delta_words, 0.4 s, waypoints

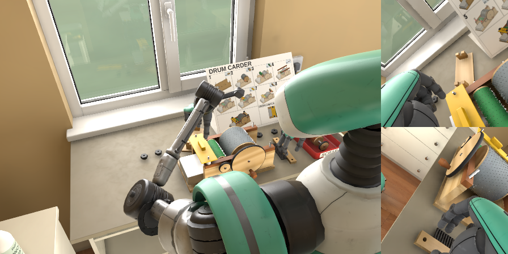R 348 758 853, 1 100 0, -97 1 -26, 34, tips 15 22 125, 23 71 126, 6 71 126, -10 40 66, -21 39 60. L 8 602 801, -2 100 -2, 32 -1 -95, 35, tips 15 -12 124, 15 -81 125, 7 -43 74, -10 -41 66, -21 -39 60. Base. Camera 1655, -3 59 80, 100 5 0

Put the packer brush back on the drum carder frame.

R right 6 down 21 near 13 cw 1 close 1t500500500i500500500m500500500r500500500l500500500 L up 1 open 1t500500500i500500500m500500500r500500499l500500500 B500500500
